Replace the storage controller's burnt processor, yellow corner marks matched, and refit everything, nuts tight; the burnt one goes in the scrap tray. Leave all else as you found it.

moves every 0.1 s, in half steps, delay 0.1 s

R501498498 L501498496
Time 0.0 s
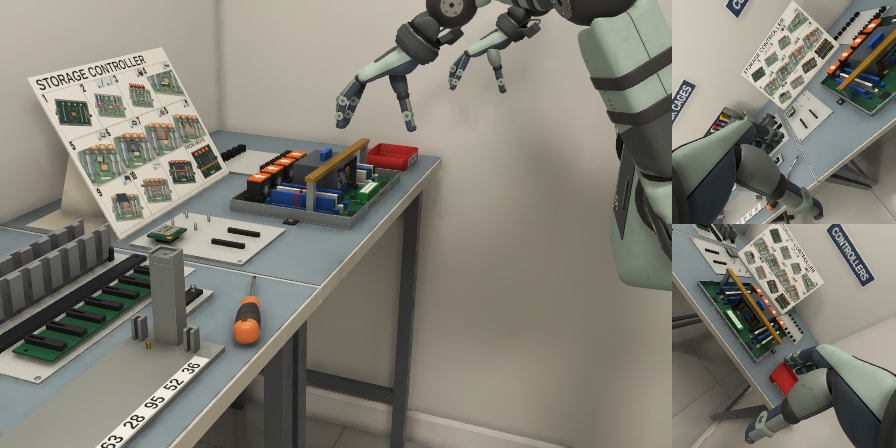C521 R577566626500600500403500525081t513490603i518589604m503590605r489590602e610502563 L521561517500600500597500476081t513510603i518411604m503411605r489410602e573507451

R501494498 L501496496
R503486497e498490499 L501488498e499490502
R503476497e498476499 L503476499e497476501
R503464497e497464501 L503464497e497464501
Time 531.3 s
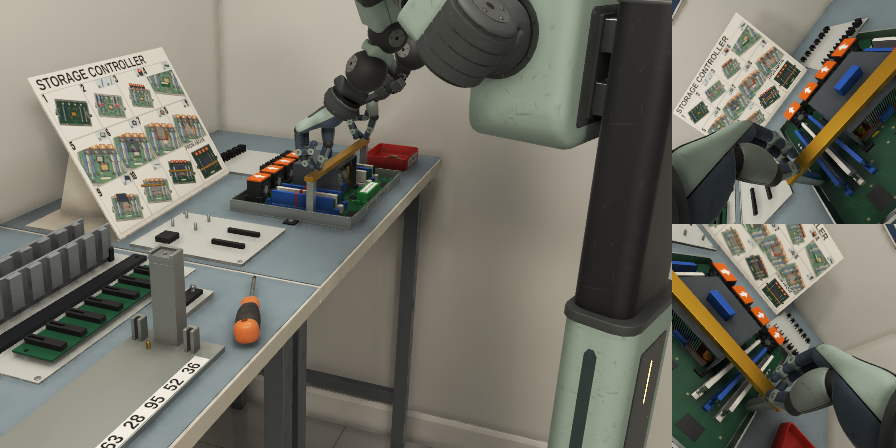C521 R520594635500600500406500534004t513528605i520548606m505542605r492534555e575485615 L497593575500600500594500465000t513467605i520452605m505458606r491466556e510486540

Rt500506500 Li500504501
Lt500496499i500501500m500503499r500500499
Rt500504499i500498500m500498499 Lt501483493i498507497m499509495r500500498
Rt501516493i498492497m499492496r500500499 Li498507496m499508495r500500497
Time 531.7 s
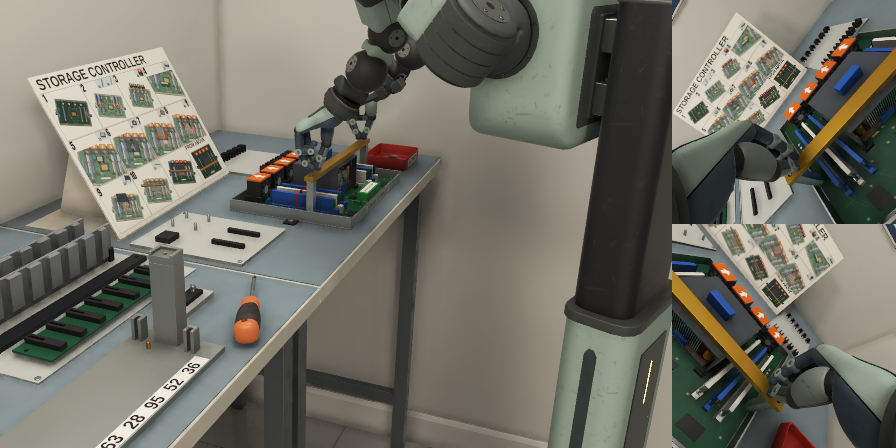C521 R520594635500600500406500534000t513533605i520543605m505542605r492534555e575485615 L497593575500600500594500465000t513465605i520456606m505457606r491466556e510486540

Rt504529484i495485493m498486491r500500497 Lt501488496i499505498m499505497
R503498499t502520490i497489495m499491494 Lt500497499i500501499m500501499r500500498
R504502501t501510496i498495498m500496498 L499502497i500501500r500500498
R503506503t500499501i498500500m500501500r500500498 L500506496m500501500r500500498
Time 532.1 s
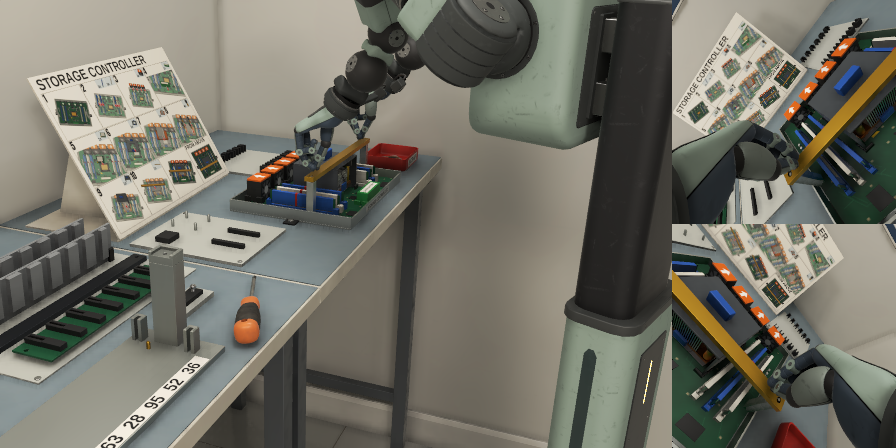C521 R520594635500600500406500534000t513540603i521540605m505539604r492534553e575485615 L497593575500600500594500465000t513462604i520456605m505459605r491466553e510486540

R503508503m501501501r500500498 L500508496r500499498
R502506501t499499500i499499500m500501501r500500498 L501508498
R503510497r500501499 L501508498
R503514497t499499499i500499500m499500500 L501512498t500497498
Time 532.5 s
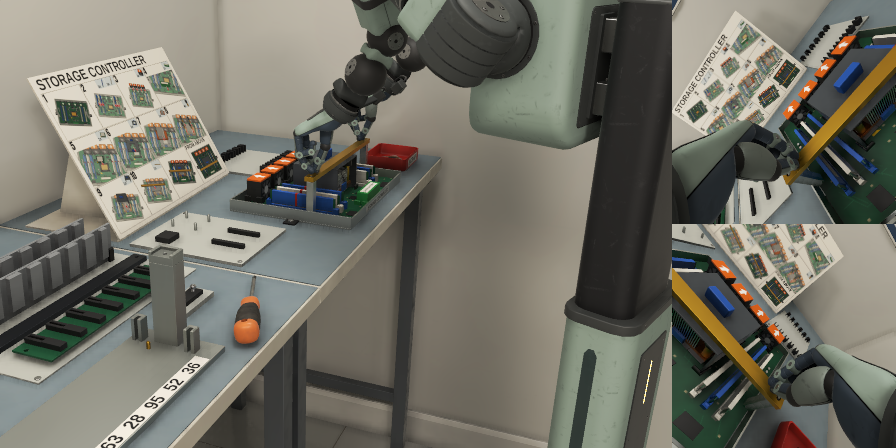C521 R520595635499600500406499534000t513538603i520541605m505540605r492534551e575486616 L496595574500600500594500465000t513463604i520456605m505458605r491466551e510488540

R503516499 L501514498t501483492i498508497m499508496
R500516500t500500499m499501500 L501514498t504469482i496515493m498515491
R503516499t501507497i499498499m500498499r500500501 L501514498t506463475i495518490m498517487r500499498
Rt503521489i497491495m499491494 Lm499516488
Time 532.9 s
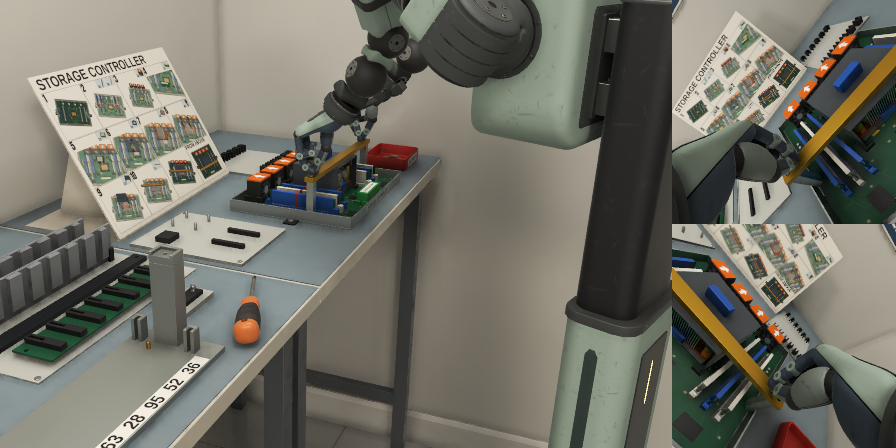C521 R520596635498600501406498534000t512537603i520539605m504540604r492535550e575487616 L496595574499600501594501465000t512460603i520459604m504461604r491465550e509488541

Rt506533479i495485491m499485490r500501499 Li496515491
Rt506532478m498485489r500500498 Lt506468477r500499498
Rt505532479i494487492r500500498 Lt506469477
R503512497t505528482i496489494m498487491r500500499 L503508497t505472480i497512493m499514490r500500499
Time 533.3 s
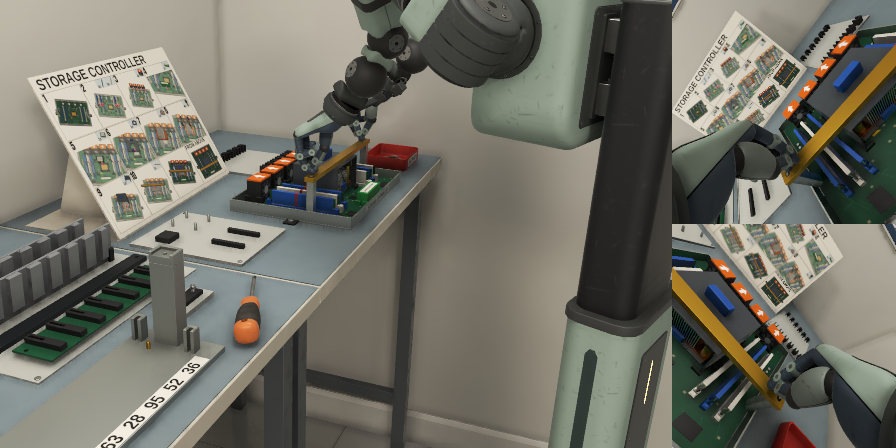C521 R520596636499600501406498534000t513540602i519537603m505539604r492535550e575487616 L496595574499600500594501465000t513457602i519460604m505460604r491464548e509489541

R503504497t503511493i500501499m500499497r500500502 L503502497t503489493i499501498m500502497r500501503
R503498497t501487502i501517502m501515501r500499505 L501496498t500514501i501486501m501486500r500501504
R503492497t500476503i503523502m501521502r500498506 L501490498t500526502i502483501m501482501r500503506
R502488494i501520502r500499504 L503486497t499526503i502483502m500481503r500502506
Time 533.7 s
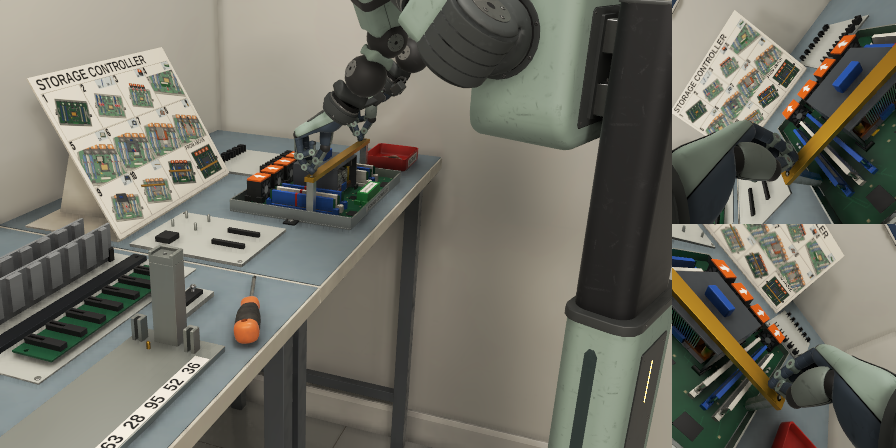C521 R520596636500600500406500534000t513541601i520541604m505542603r492535551e575486616 L496595575500600500594500465000t513458601i519455604m505457603r491465550e510488540

R502488490i500512500m500511501r500500502 L504488500i501489501m500488502r500501504
R500490487 L504492506t500507501i499495501
R497496486 L505496510i499499499
R494500487 L505500510
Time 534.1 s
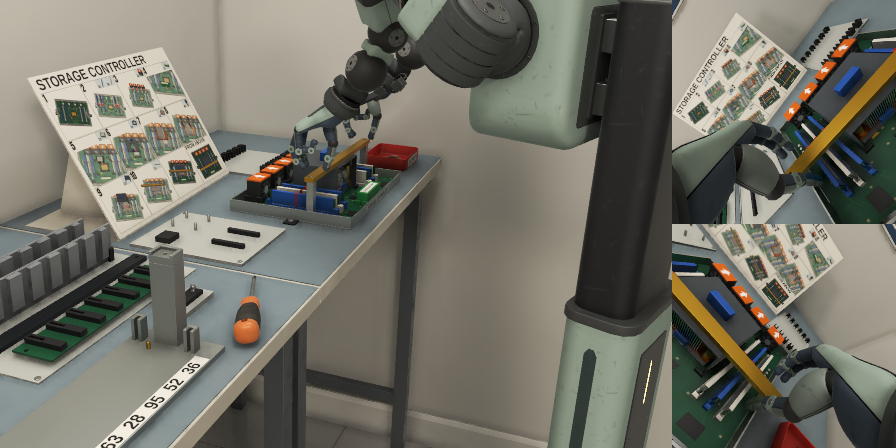C521 R520594634500600500406500534030t513518605i520560605m506561605r492534555e576484615 L497593575500600500594500465031t512482604i521439606m505439606r491466555e510486540

R496502488 L504504506
R499502491 L503502503
hold
hold
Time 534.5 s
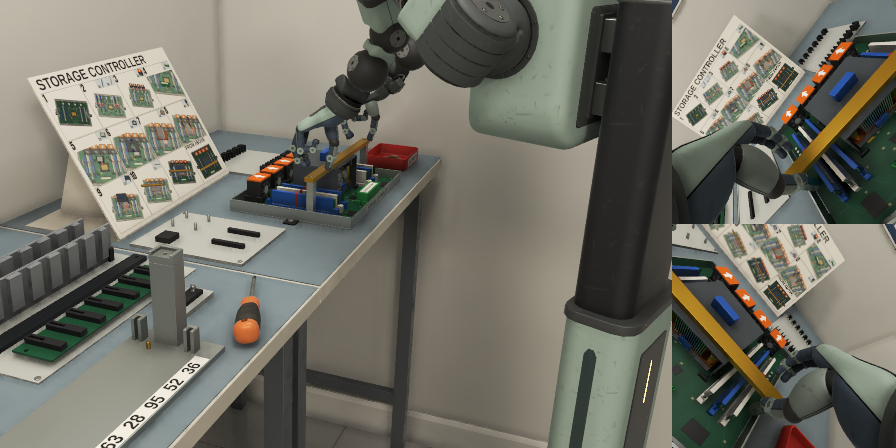C521 R519594632500600500406500534031t513517605i520561605m506561605r492534555e574484614 L497594577500600500594500465031t512483605i520439605m505439606r491466555e511487541

hold
L501500498
R501506498 L501508498
R501520498 L501522498
R501532498 L501532498
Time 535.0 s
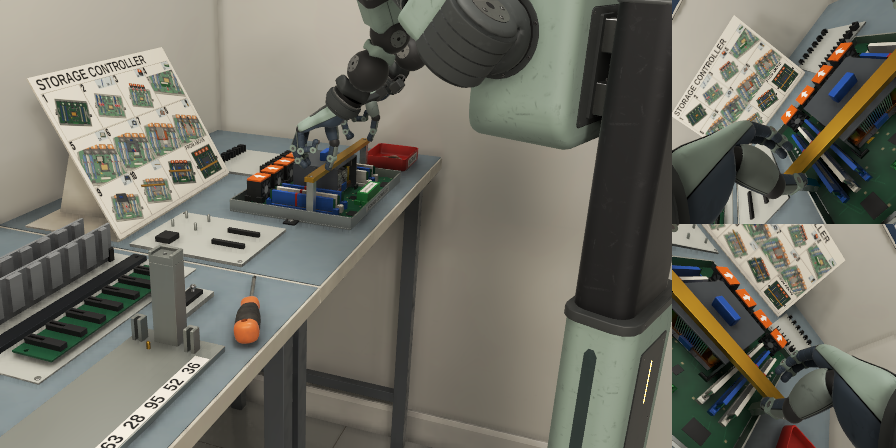C521 R519595632500600500406500534031t513517605i520561605m506561605r492534555e574485614 L497594577500600500594500465031t512483605i520439605m505439606r491466555e511488541

R501536498 L501536498
R501530498 L501528498
L503512497
hold
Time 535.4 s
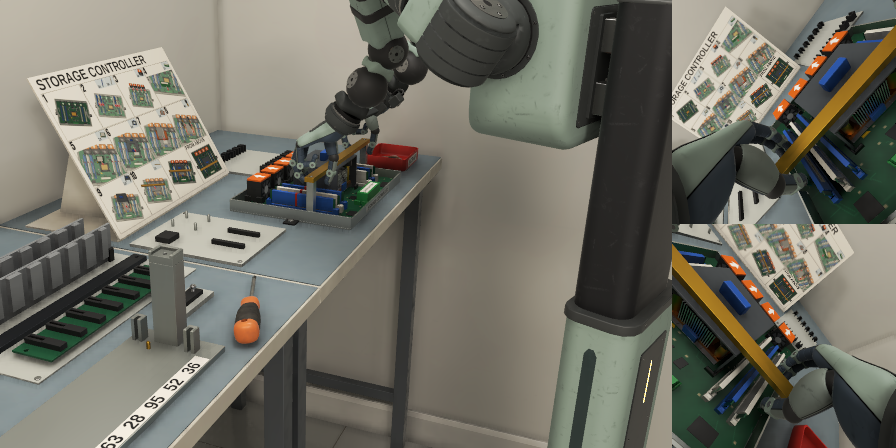C521 R519602632500600500406500534031t513517605i520561605m506561605r492534555e572490616 L497601578500600500594500465031t512483605i520439605m505439606r491466555e511493545

hold
hold
Rt500504500i500498500m500497500 L499500497t500496500i500502501m500504500
R501500498t500508500i500494500m500494500 Lt500492500i500505501m500507500
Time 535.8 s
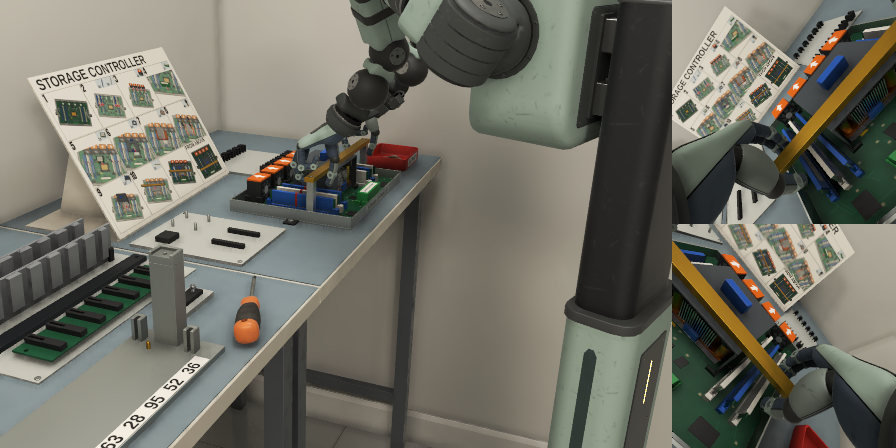C521 R519602632500600500406500534031t513517605i520561605m506561605r492534555e571491616 L498601577500600500594500465031t512483605i520439605m505439606r491466555e511493545

Rt500511500i500491500m500491500 L501500498t500494500i500509501m500510500
Rt500505500i500490500m500495500 Lt500494500i500506500m500506500
Rt500504500i499495500m500495500 Lt500495500i500507500m500506500
Ri499500500m499500500 Lt500495500
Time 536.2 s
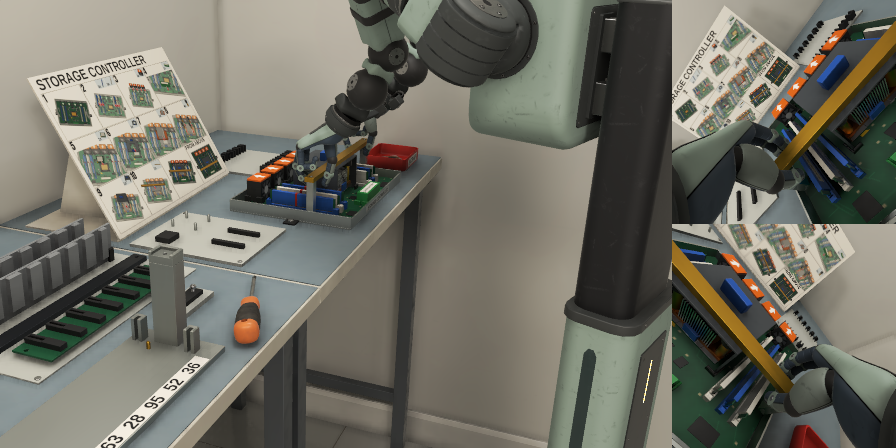C521 R519602632500600500406500534015t513526605i520553605m506553605r492534555e571491616 L497602577500600500594500465017t513476605i520446606m505447606r491466555e511494545

Rt500506498i499499499m499497499r500500499 Lt500496499i499505499m500503499
Rt500502500i500498500m500498500r500500501 Li500502499m500501499
Rt500503499i500499500m500499500r500500501 Lt500499500
Rt500506498i500498499m500498499r500500499
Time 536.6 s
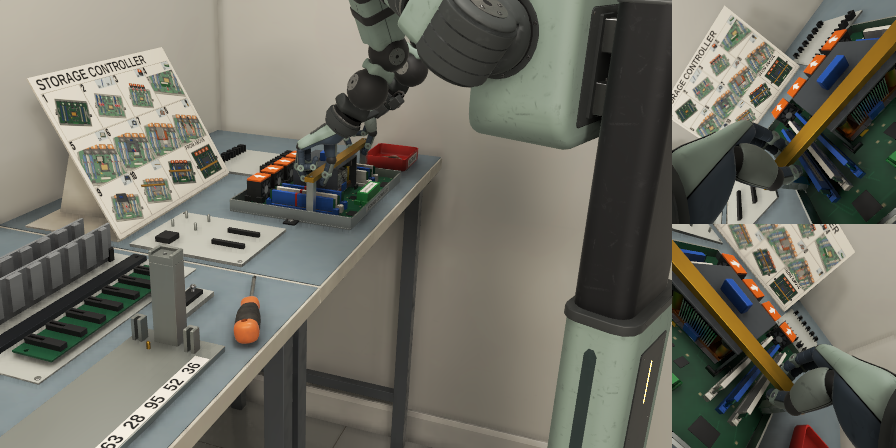C521 R519602632500600500406500534009t513529604i519551605m505551605r492534555e571491616 L497602577500600500594500465008t513471604i520451605m505451605r491466555e511494545

Rt501507498i500498499m500498499r500500497
Rt501507498i500497499m500497499
Rr500500498
R499494497r500500498 L499496497
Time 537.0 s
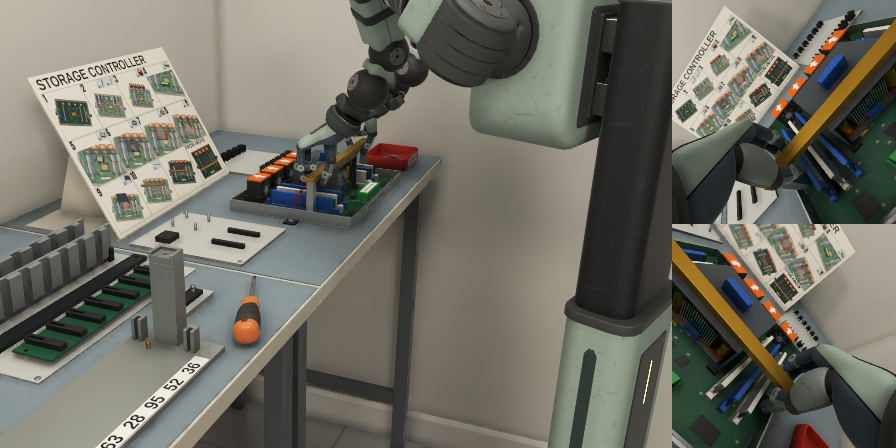C521 R519603632500600500406500534004t513532603i520548604m505549604r492534553e571491616 L498602577500600500594500465008t513472605i520451605m505451605r491466555e511494545

R499492497r500500498 L499492497t500499499
R496490499r500500498 L501492498t500498499
R496490499r500500498 L501494498
Rr500500498
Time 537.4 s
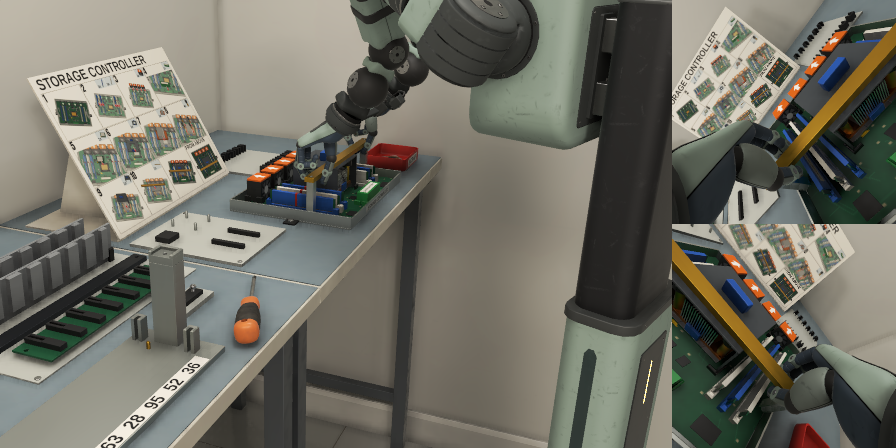C521 R519602632500600500406500534004t513532604i520548604m505548604r492534551e572490616 L497601577500600500594500465010t513473605i520450605m505451605r491466555e511493544

Rt500506498r500500498
Ri499498500r500501498 Lt500496499
Li499501500
Rt500503499i500499500 Lt500500499i499497500m500495500
Rt500501500r500499501 Lt500504499i499493500m500491500
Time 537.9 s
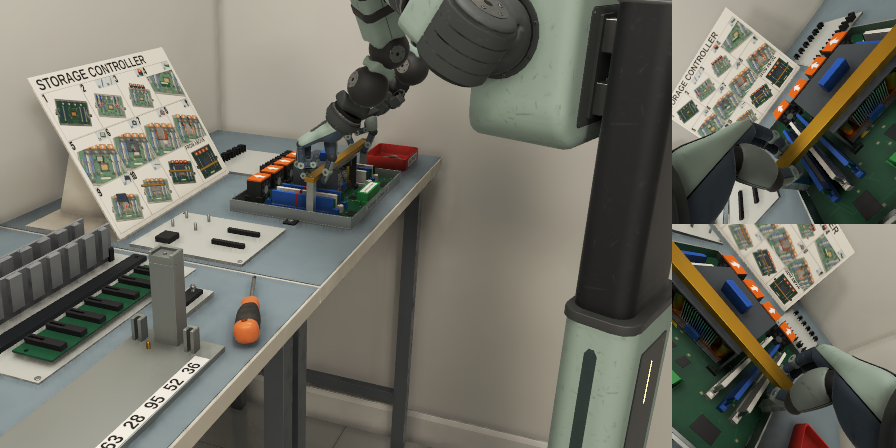C521 R519602632500600500406500534005t513531604i519549605m505548604r492535548e572490616 L498600578500600500594500465010t512473605i520449605m505450605r491466555e511493544

Rt500499500i501500499m500501500 Lt500509499i499488499m500488500
Ri500501500 Lt500513500i500488500m500489501
Rt500500499i500502500m500502500 Li501493500m500493500
Ri500502500m500502500 Lt500505500m500497500
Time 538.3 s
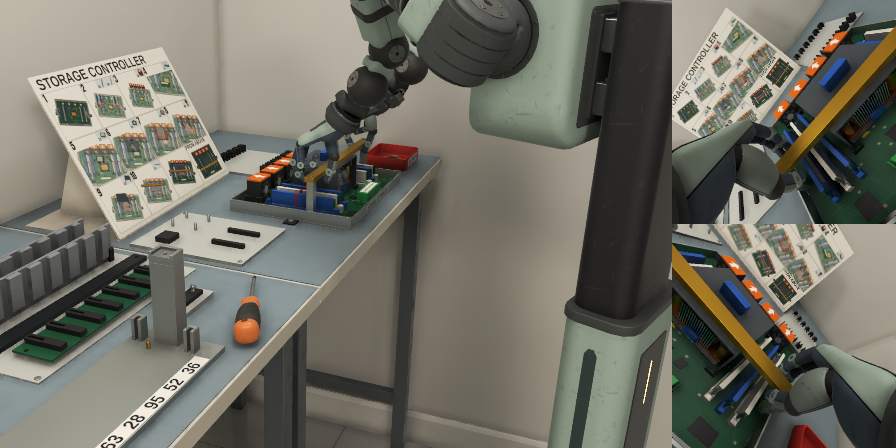C521 R519601632500600500406500534009t513527604i520550605m505548604r492533549e572490616 L497600578500600500594500465032t512482604i519438605m505438605r491466555e511493544

Rt500498499i500505500m500505500 Lt500501500
Rt500492500i500509500m500509501r500500503
Rt500487500i500512501m500512501r500500504
Rt500488500m500510501r500500504
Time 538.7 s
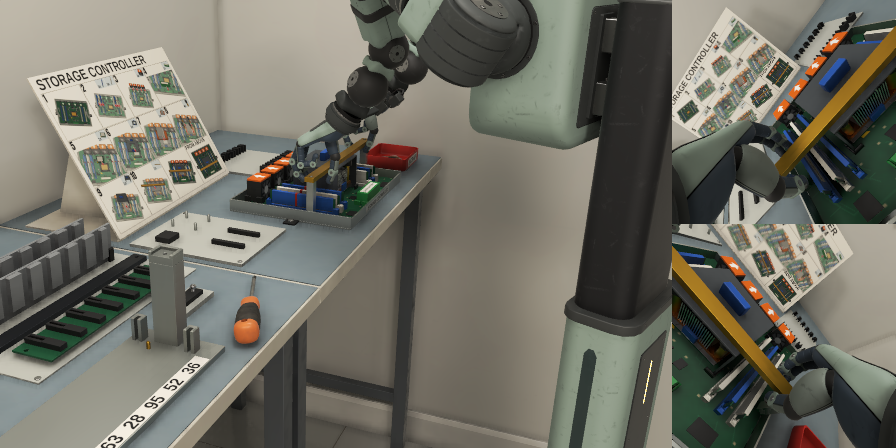C521 R519601632500600500406500534020t513523604i520556605m505555604r492533550e572490616 L497600578500600500594500465036t512485604i520437605m505436605r491466555e511493544

Rt500494501r500500504
hold
hold
Rt500501500
R501490498 L501492498
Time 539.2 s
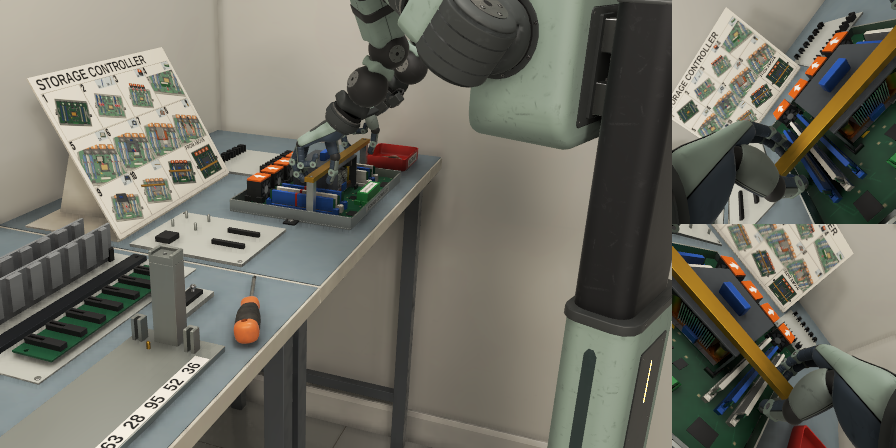C521 R519601632500600500406500534036t513514605i520563605m505563605r492533555e572490616 L497600577500600500594500465036t512485604i520437605m505436605r491466555e511493544

R501476498 L501476498
R503454499 L500454496
R504428500 L499428491e500448460
R508412514 L495412479e496438443
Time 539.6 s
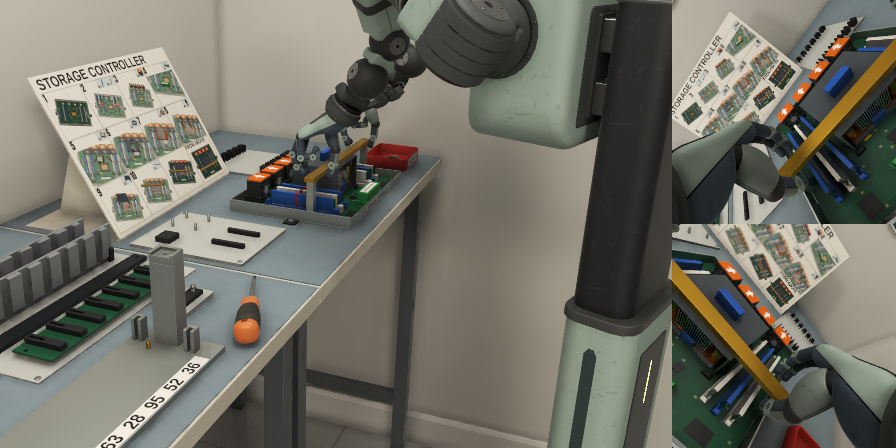C521 R519596632500600500406500534035t513515605i520563605m505563605r492533555e574486614 L497595578500600500594500465036t512485604i520437605m505436605r491466555e511488542

R516412536 L486412456e491436426
R523420558 L478422438e485440413
R528438568 L475438431e482454410
R524452567 L476452433e482466416
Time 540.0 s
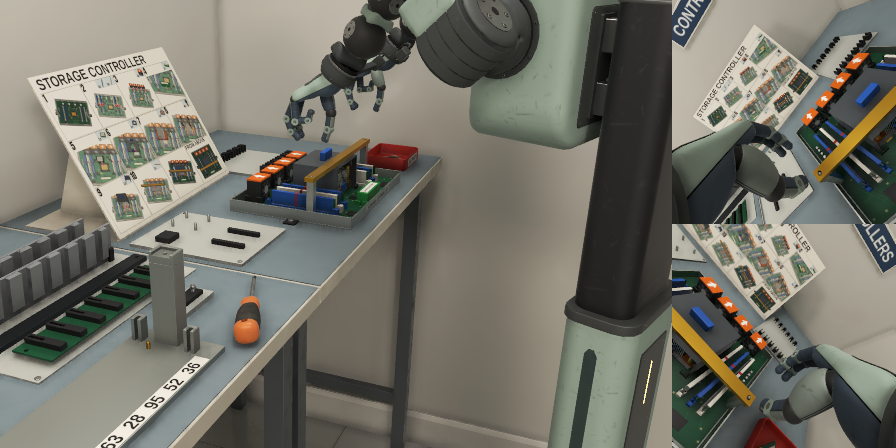C521 R522578640500600500406500534035t513515605i520563605m505563605r492533555e584475612 L495577569500600500594500465036t512485604i520437605m505436605r491466555e510474526

R519468548 L482470451e486480439
R513482528 L489482468e492490463
R505492510 L497490486e497498486
Le498502499
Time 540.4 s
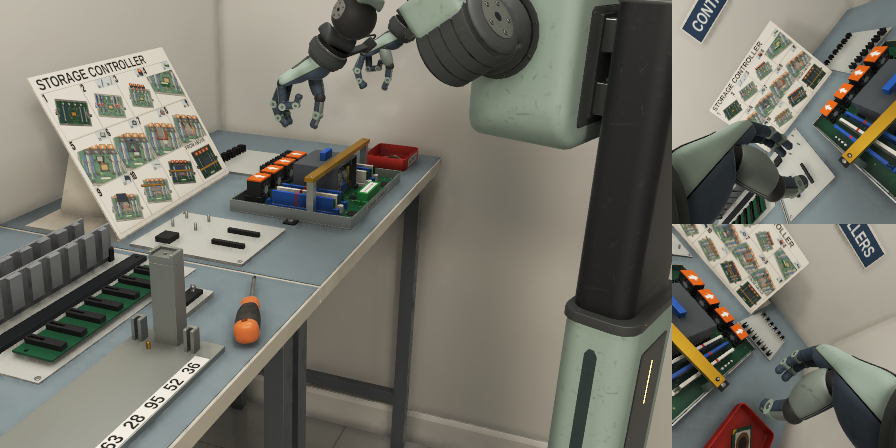C521 R526570651500600500406500534035t513515605i520563605m505563605r492533555e591473615 L491570558500600500594500465036t512485604i520437605m505436605r491466555e507468511

hold
L501500498
hold
hold
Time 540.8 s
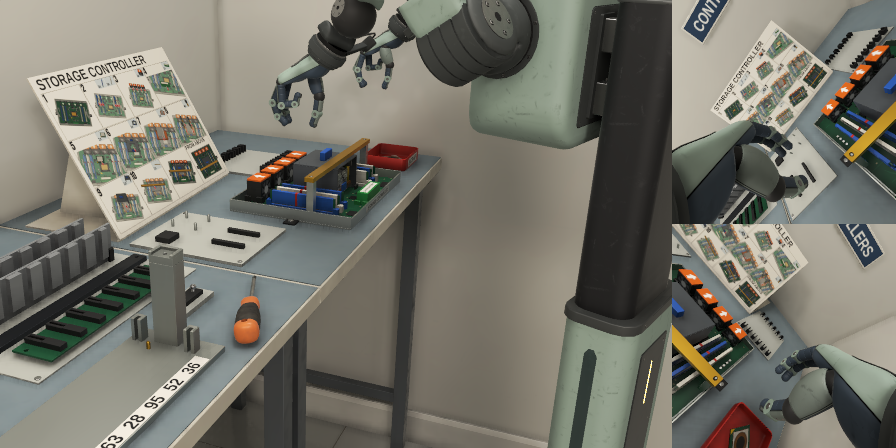C521 R526570652500600500406500534035t513515605i520563605m505563605r492533555e591473615 L490570558500600500594500465036t512485604i520437605m505436605r491466555e507468511

hold
hold
hold
hold
